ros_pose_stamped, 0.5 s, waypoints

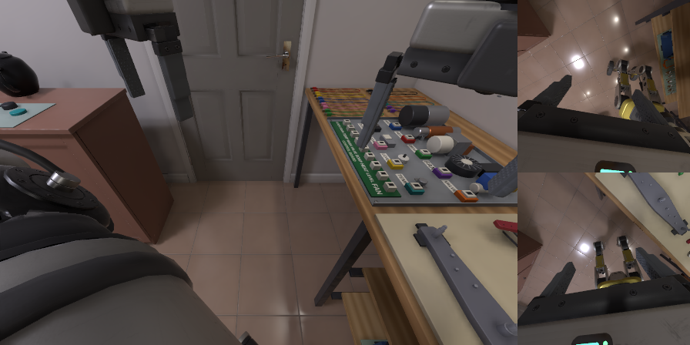R 342 18 1153, 0 0 -100, 0 -100 0, 110. L 230 332 1170, 0 0 -100, 0 -100 0, 110. Base. Head 39 42. Camera 106 52 1278, 58 46 -67, 62 -78 0
right_pose: {position: {x: 0.3417, y: 0.0183, z: 1.1530}, orientation: {x: -1.000, y: 0.000, z: 0.000, w: 0.001}}
right_gripper: {position: 0.1100}
left_pose: {position: {x: 0.2304, y: 0.3322, z: 1.1702}, orientation: {x: 1.000, y: 0.000, z: -0.001, w: 0.000}}
left_gripper: {position: 0.1100}
base: {forward: 0.0000, left: 0.0000, turn_left: 0.000}
head: {pan: 0.673, tilt: 0.739}

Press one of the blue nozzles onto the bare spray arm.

right_pose: {position: {x: 0.3410, y: 0.0180, z: 1.1533}, orientation: {x: -1.000, y: 0.000, z: 0.000, w: 0.000}}
left_pose: {position: {x: 0.2297, y: 0.3318, z: 1.1705}, orientation: {x: 1.000, y: 0.000, z: 0.000, w: 0.000}}
base: {forward: 0.0904, left: -0.0091, turn_left: -0.183}
